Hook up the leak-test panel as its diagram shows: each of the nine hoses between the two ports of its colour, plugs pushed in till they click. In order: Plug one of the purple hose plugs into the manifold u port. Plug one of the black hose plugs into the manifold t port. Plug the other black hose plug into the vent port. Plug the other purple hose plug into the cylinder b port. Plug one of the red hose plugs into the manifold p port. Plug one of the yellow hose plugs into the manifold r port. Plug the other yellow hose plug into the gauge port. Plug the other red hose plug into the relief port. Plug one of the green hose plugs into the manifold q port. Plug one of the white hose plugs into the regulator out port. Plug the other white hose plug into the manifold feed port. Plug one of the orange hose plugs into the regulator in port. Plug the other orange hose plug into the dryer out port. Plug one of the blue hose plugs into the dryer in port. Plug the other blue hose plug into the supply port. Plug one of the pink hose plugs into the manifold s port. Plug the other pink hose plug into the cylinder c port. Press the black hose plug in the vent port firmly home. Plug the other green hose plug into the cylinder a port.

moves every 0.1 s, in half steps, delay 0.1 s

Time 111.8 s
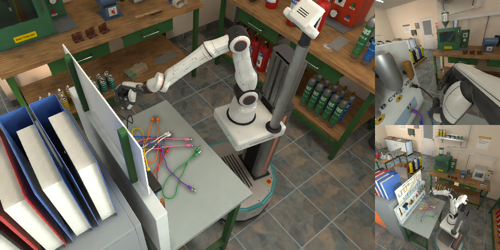C550 R416795528447577465436491577011t524543654i525590657m509562605r486557594l469555584e561698542

R553524446516476504500
R553522448514474504500
R553524448512474504500
R549520450509472505500
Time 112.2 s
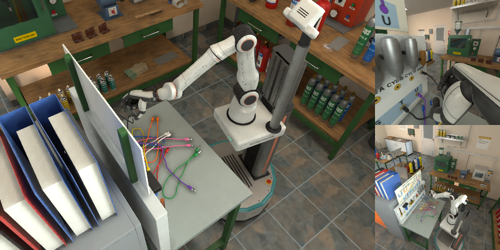C550 R428801516450580466425479563011t524543654i525590657m509562605r486557594l469555584e567697542

R547522448507470505500
R545520447503472504500
R543520445503472504500
R542520443502470502500
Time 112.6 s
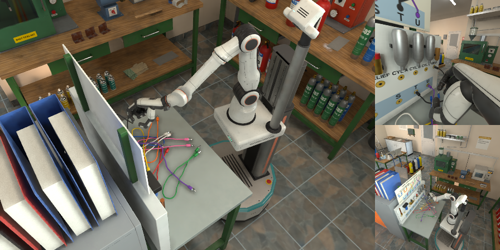C550 R439806505454580462415472545011t524543654i525590657m509562605r486557594l469555584e570696542

R539520445500470500500
R539522445500468500500
R540520443498468500500
R540522443496468497500
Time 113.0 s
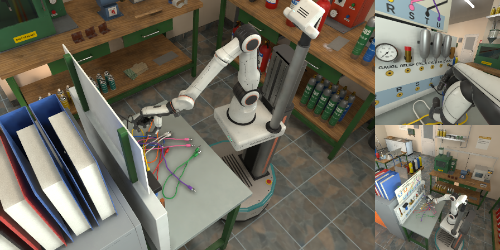C550 R448811492462581455408470524011t524543654i525590657m509562605r486557594l469555584e570696541

R542520441497468496500
R544520443497468494500
R547520446497466494500
R553520448497466492500
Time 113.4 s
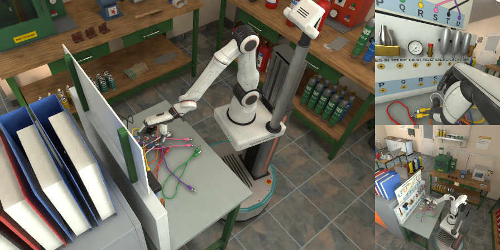C550 R458815479476581447404472502011t524543654i525590657m509562605r486557594l469555584e568697540

R559520451497466490500
R566522454500466488500
R570522459500466486500
R571520463502466486500
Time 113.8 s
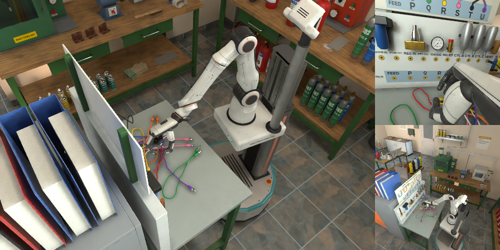C550 R472820467495582443405479478011t524543654i525590657m509562605r486557594l469555584e566697539

R569520465504466484500
R568520460504464484500
R564520458506466487500
R563528454508468487500
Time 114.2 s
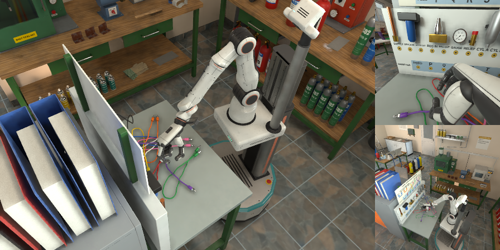C550 R489825459518583447412489454011t524543654i525590657m509562605r486557594l469555584e564698538

R555536451508472489500
R544548457505480491500
R528556471
R516556482498498498500
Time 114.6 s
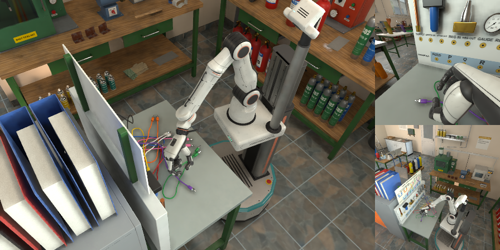C550 R502834449535583457423500437011t524543654i525590657m509562605r486557594l469555584e557700531

R509550489
R503534494
R500516500
hold
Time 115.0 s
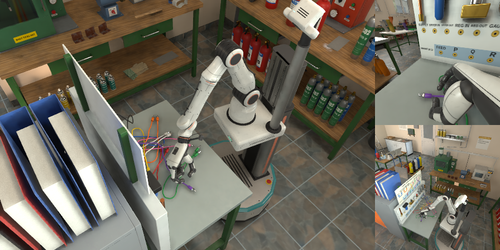C550 R505845446536583458423501436011t524543654i525590657m509562605r486557594l469555584e549705525

hold
hold
hold
R503502494500494500500t500504500i501495500
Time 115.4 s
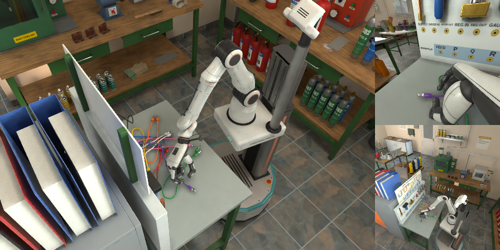C550 R505845446536583457423500436011t524543654i525590657m509562605r486557594l469555584e549705525

R504508488500486500500
R502510488500482500500t500504500i500495500
R501512490500482500500t500500499i500498499
R501512490500484500500t501507497i501492496m500500497r500500497l501501498
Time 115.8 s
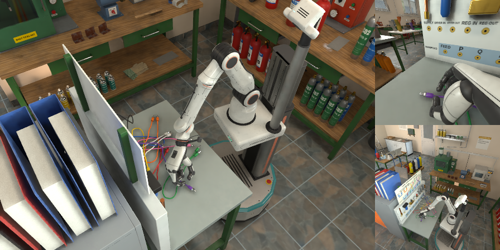C550 R505847444540583461430500428005t524547654i525585657m509562605r486557594l469555584e546707523

R503514492500490500500t500498500i500499500m499500500r499500500l501500500
R503516496t501505498i501494498m500500498r500500498l501500499
R504516499t499498502i499504502m500500502r500500502l500499501
R502516500l500500501
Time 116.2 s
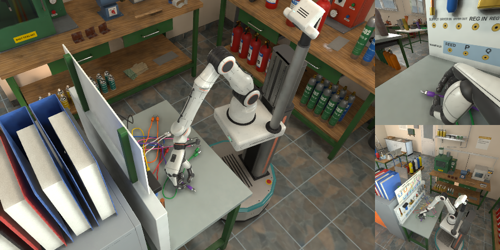C550 R506851442543583464435501424000t525550653i526581655m509562604r486557592l470556583e541710521

R502514500i499504502
R502508500
hold
R502500502
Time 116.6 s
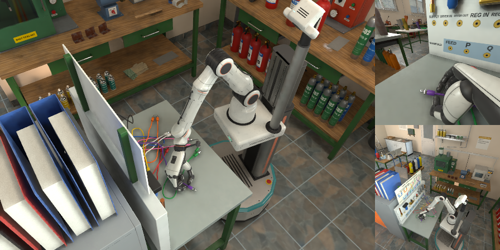C550 R506853442543583464435501424004t524549655i525585657m509562605r486557594l470555585e539712519

hold
hold
Rt500506500i500495500
hold
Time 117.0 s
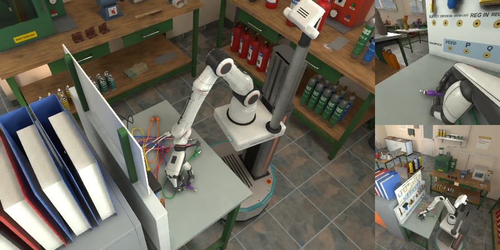C550 R506853442542583464435501424003t524549655i525585657m509562605r486557594l470555585e540712519

Ri501495500
Rt500503500i501494500
Rt500498500
R502500502498500500500i500494500
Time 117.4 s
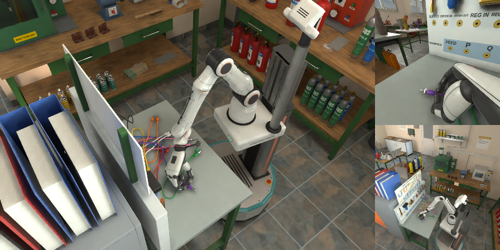C550 R506853442542583464435501424000t524554655i526579658m509562605r486557594l470556585e540712519

Ri501494499
Ri501494499
Rt501503499i501497498
Rt501509496i501493495m500500497r500501497l500500498
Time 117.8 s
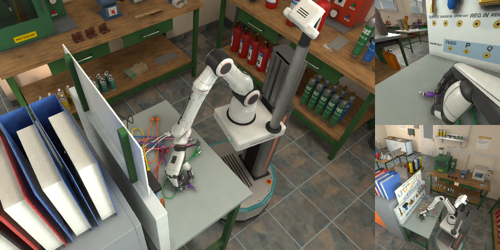C550 R506853442542583464435500424000t524551655i527574658m509561605r486557594l470556585e539712519

Rt502515494i502488492m500499495r500500496l501500496
Rt503516493i503485491r500500496l501501496
Rt502512494i503488493m500500495r500500496l501501496
Rt501507497i501493496m500500495r500500496l501501496
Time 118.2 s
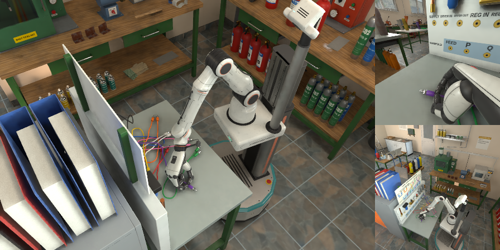C550 R506854442542583464435500424000t524554654i527574657m509561601r486557589l470556581e539712519

Rr500501496
R500490500m500500496r500501496l500501497
R500476502i501493496m500500496r500501496l500501497
R502466502m500500496r499501496l500501497
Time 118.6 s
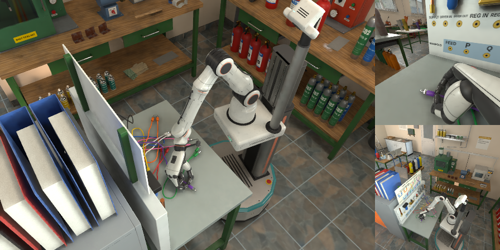C550 R506852442543583464435500424000t524554655i527574657m509561595r486558584l470558576e540712519

R502464502m500501496r499501497l500501497
R502472502t502509496i502491495r499502498
Rt501510495i502490494m500502498r500502498l500501498
R502496500t501511495i502489494
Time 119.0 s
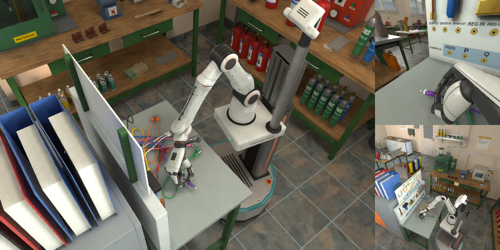C550 R506846442542583464435500424000t524554655i527574657m509562590r486559581l469559573e544708522

Rt502512495m500502499r500502499
hold
Rt502512494i503488493
Rt502513494
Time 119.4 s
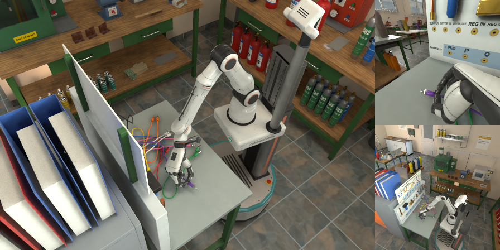C550 R506846442543583464435500424000t524554655i527574657m509564589r486561580l469559572e544708522

Ri501487492
Rt499514493
Ri495489493
Rt498516492
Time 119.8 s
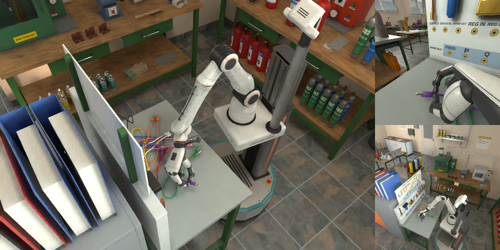C550 R506846442543583464435500424000t528553656i536571657m509564589r486561580l469559572e544708522

hold
R502488502
R502466502
R497444506497502504500t498517491i494489492
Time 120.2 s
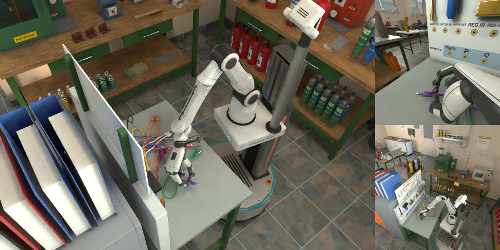C550 R506844442542583464435500424000t528553656i536571657m509564589r486561580l469559572e545708522

R488428517491510509500
R477426523486520512500i497486491
R466442526485526510500
R457456523487530510500
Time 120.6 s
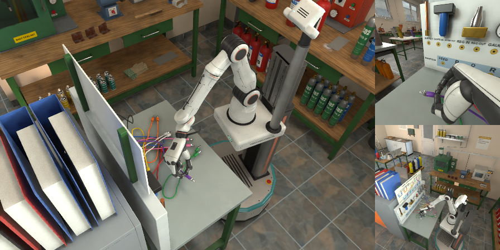C550 R502830445532583453427490432000t523554655i527574657m509564589r486561580l469559572e555701530

R447464517487532510500
R444464513487532510500
R440466512488532513500
R436464512490532515500
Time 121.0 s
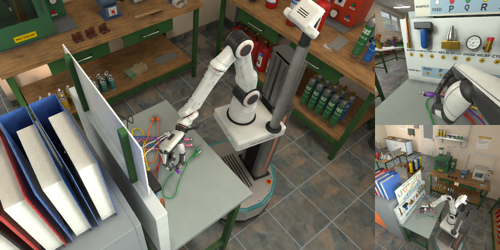C550 R489821447513579440415478453000t523554655i527574657m509564589r486561580l469559572e561699534

R436462514490532513500
R435462516492532513500
R439462520494534513500
R442462525494534511500
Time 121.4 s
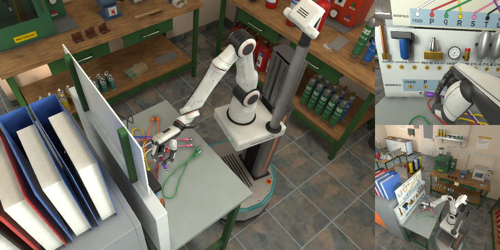C550 R473813450490575434409467476000t523554655i527574657m509564589r486561580l469559572e564698535

R447464531495534509500
R449466538497536508500
R454470544497536506500
R459476549497534504500
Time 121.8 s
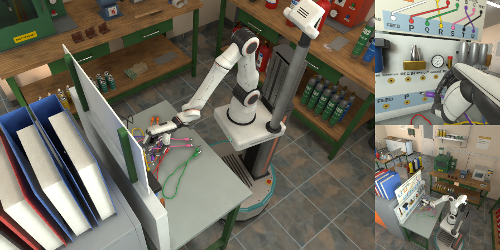C550 R460805457469571437408461501000t523554655i527574657m509564589r486561580l469559572e567697536

R463480554500536502500
R468482556500536500500
R474486559499536496500
R476494559499534494500
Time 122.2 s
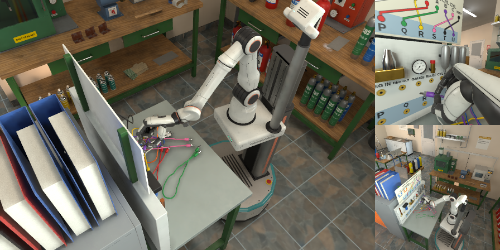C550 R452800470454570446411461525000t523554655i527573657m509564589r486561580l469559572e571696538

R478498558499534492500
R483502556499534490500
R485504556498534488500
R483506554496532485500
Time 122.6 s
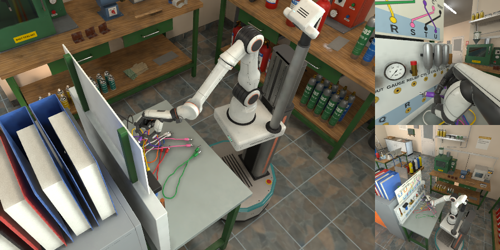C550 R447800483447573457418468547000t523554655i527573657m509564589r486561580l469559572e573696539

R481506550496532485500
R479506550494532483500
R478506548492532483500
R472508545490530483500
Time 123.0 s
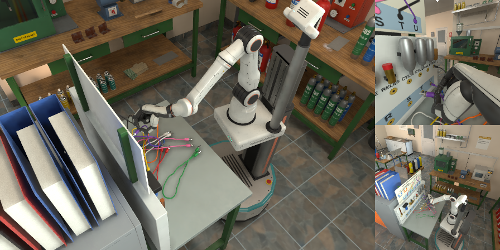C550 R443801494447577465428480566000t523554655i527573657m509564589r486561580l469559572e572696539

R464508542486530482500
R453508538486528484500
R440508530489524489500
R431508519491518493500
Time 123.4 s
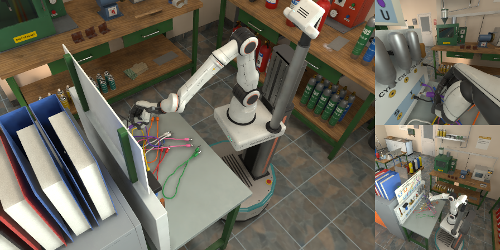C550 R433803503449580468442496582000t523554655i527573657m509564589r486561580l469559572e566697537

R436508498
R446506483500504500500
R457504476
R463504473
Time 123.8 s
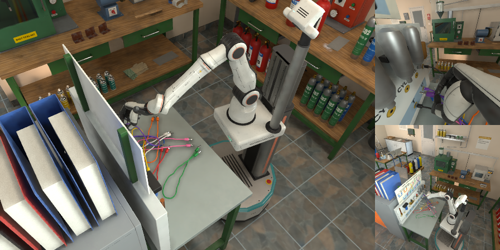C550 R420806502449580468448501585000t523554655i527573657m509564589r486561580l469559572e554701533

R467504474
R473502478
R487498490
hold
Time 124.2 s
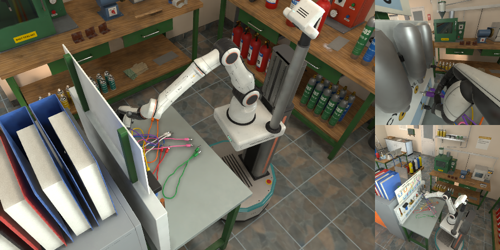C550 R413807496449580469448500585000t523554655i527573657m509564589r486561580l469559572e547705529

Rt503514493i503487492
R502498502t503510495i502491495m500500499r499500499
Rt502508496i501492496
hold
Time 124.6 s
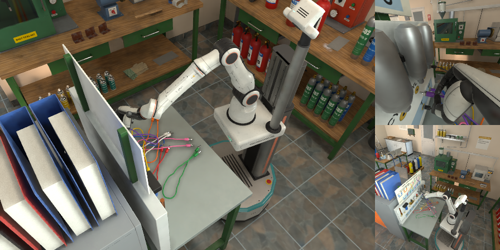C550 R413807496449580469448500585000t523553656i527574657m510564589r485561579l469559572e547705529

hold
R500498502m500500501
R492494503
R484492502
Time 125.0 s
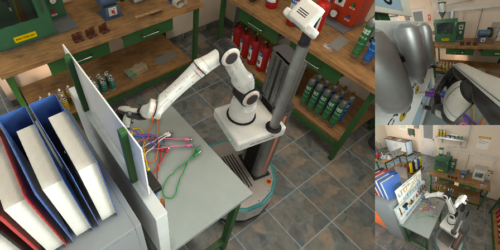C550 R412807496449580469448500585000t523553656i526574657m510564589r485561579l469559572e547705528

R486492500
R492496497
R495496495
R495498495
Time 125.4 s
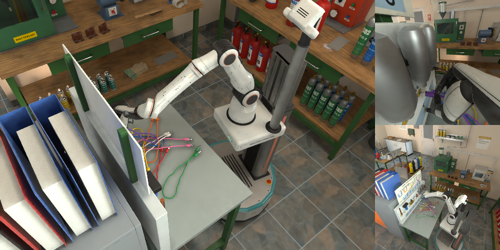C550 R409806496449580469448500585000t523553656i526574657m510564589r485561579l469559572e545706528

hold
hold
R502496500
Ri502492495
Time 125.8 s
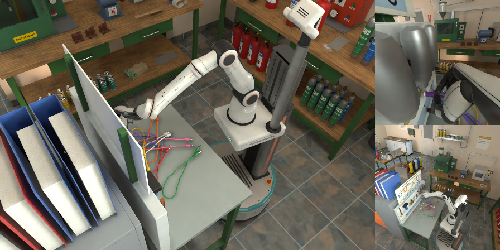C550 R409806495449580469448500585000t523553656i526574657m510564589r485561579l469559572e544707528

Rt503509495
Ri502491495
Rt502511495
hold
Ri501490494
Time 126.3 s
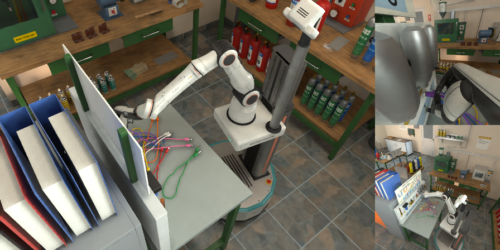C550 R409806495449580469448500585000t523553656i527573657m510564589r485561579l469559572e544707528

Rt503512494i502489494
R502498500500498502500t503515492i503487492
R502498498497494504500t504518490i504484489
R503500494497492506500t503520489i503482488
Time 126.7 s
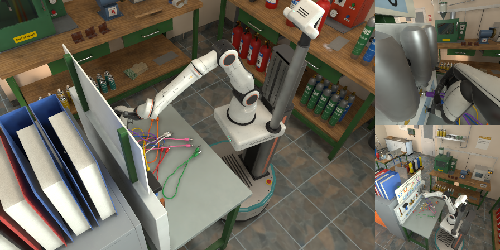C550 R409806495448579468447500585000t523553656i527573657m510564589r485561579l469559572e545706528

R503500492495490505500t504521489
R503500492496492503500t504522488i504480487
Rt504523487i504479486
R501498496500498502500
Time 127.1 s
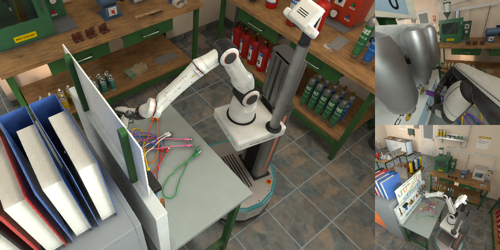C550 R409806494448577463442500581000t523554655i527573657m510564589r485561579l469559572e546706529

hold
hold
hold
R496498499498500502500
R494498499497500504500
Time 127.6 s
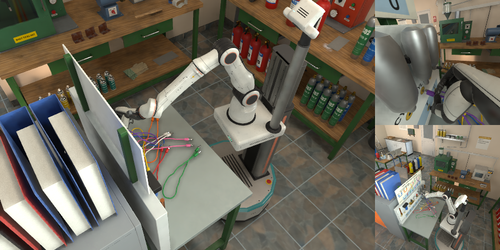C550 R409806494448577462442500581000t523554655i527573657m510564589r485561579l469559572e546705529

R494498497497500504500
R493496495497500504500
R493498495
R493498493
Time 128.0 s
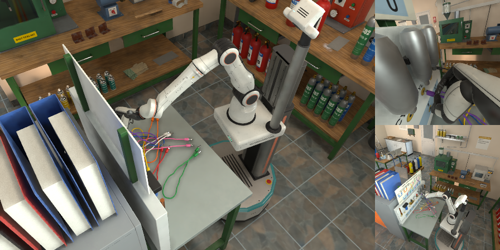C550 R408806493446574461442500581000t523554655i527573657m510564589r485561579l469559572e546706529

R491498491
R489498491
R487498488
R486498486
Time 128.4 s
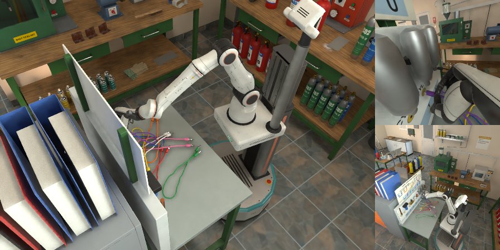C550 R408806493445574461442500581000t523554655i527573657m510564589r485561579l469559572e545706529

R484498484
R488500486
hold
R490498487
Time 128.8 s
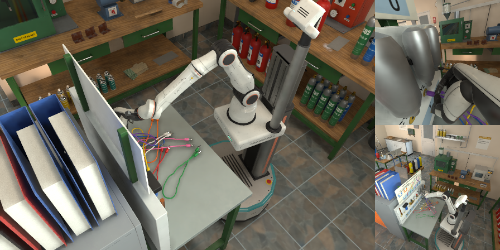C550 R407806492445574461442500581000t523554655i527573656m510564589r485561579l469559572e544707528

R493498491
R499498496
R504498499
R506498501
R506500503
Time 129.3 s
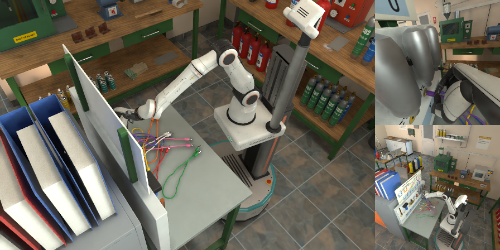C550 R407805492445574461442500581000t523554655i527573657m510564589r485561579l469559572e545706529

hold
hold
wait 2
Rt504520489i504482488m500499501r500500501l500500501
Rt502508494i501495494m499498507r500498506l501500504
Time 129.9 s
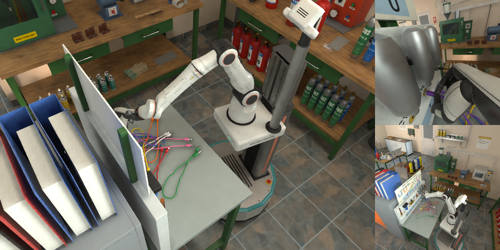C550 R407806492446574461442500581000t523554656i527573657m510564589r485561579l469559572e545706529

Rt502494498i499511499m500497509r501496512l501497509
Rt501489499i498516499m500499509r500499508l501497507
Rt501488500i498516500m500500505r500499504l500499504
Rt500493501i499508501m500500503r500500503l500500502
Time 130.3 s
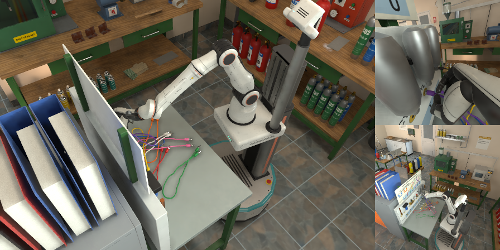C550 R407806492446574461442500581001t525550654i526583655m509561598r486558589l469557580e545706529

Rt500498501i500501501m499500503r500500503l501500502
Rt500501500m500500505r500500503l501500502
R509488507t500501500r500499502l501500502
R522472515
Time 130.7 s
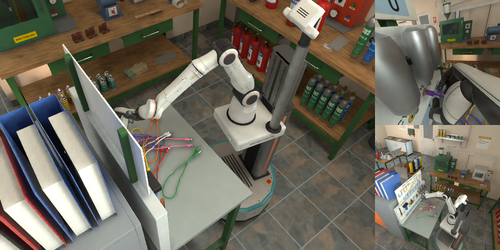C550 R407806493446574461442500581012t524543655i525590657m509561603r486558592l469557582e545706529

R537458527l500499502
R552454537
R561460542506498501500
R561470540516494504500l501500500
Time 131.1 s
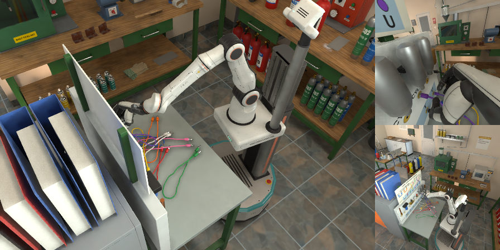C550 R415798498445574461442500581011t525543655i525590657m509562605r486557594l469556584e554701533

R551482529523488507500l501500500
R536492515527486508500
R526500505531484508500
R520502501531484510500
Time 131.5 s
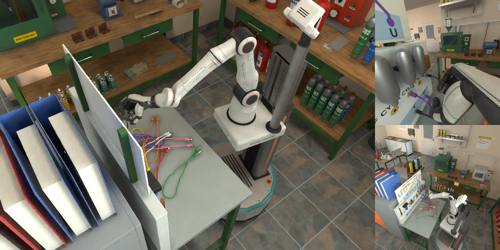C550 R426794505444577469436484575011t525544655i525590657m509562605r486557594l470556584e566697538

R516504498529482510500
R515504494527482512500
R513506492527482512500
R513508490527480512500
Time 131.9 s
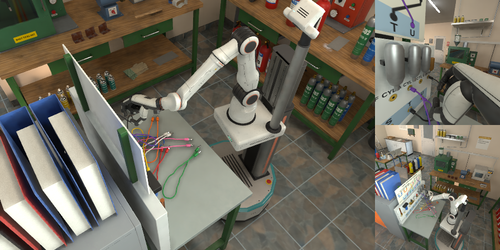C550 R429794505441578479429463560011t525544655i525590657m509562605r486557594l470556584e567697538

R511510489525478511500
R511510489523478511500
R511510489523476513500
R512510487523476513500
